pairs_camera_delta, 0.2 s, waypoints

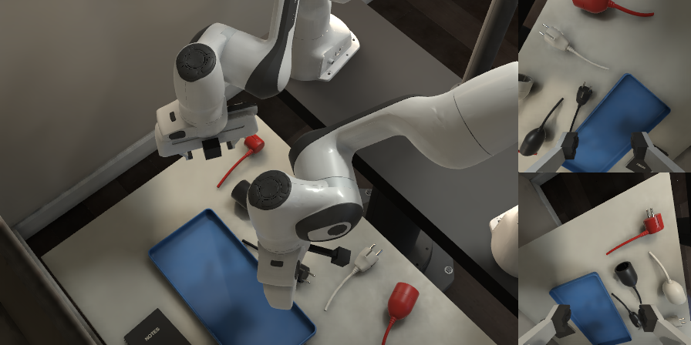R -101 -49 1433, 2 50 87, 96 -25 12, 74. L 65 175 1309, 18 53 83, -20 84 -50, 57. Camera 1393, -2 -50 -86

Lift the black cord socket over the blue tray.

R: position x=+63 y=+50 z=+45 rotation rx=-0.9 ry=-13.4 rz=-23.7 grip=-3 | L: position x=+3 y=-12 z=+83 rotation rx=-0.5 ry=+13.9 rz=+16.9
